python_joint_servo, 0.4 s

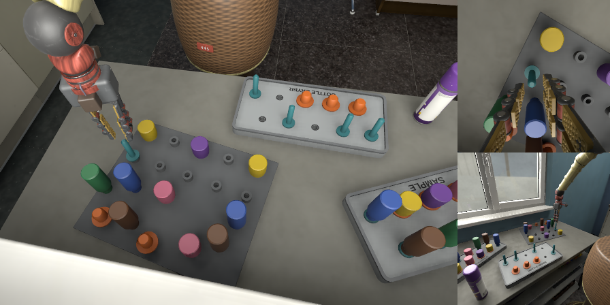R joints 1 27 28 81 1 43 -32, 663 -8 142, 1 1 -100, -51 86 0, 29. Torso joints 337. Base. Camera 932 406 711, -46 -22 -86, -37 93 -4
arm.servo_j([0.015, 0.463, 0.497, 1.414, 0.010, 0.757, -0.555])
arm.gripper.move(0.029)
torso.move(0.337)
base.move(0.000, 0.000, 0.000)

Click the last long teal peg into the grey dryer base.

arm.servo_j([0.020, 0.473, 0.500, 1.407, 0.002, 0.745, -0.553])
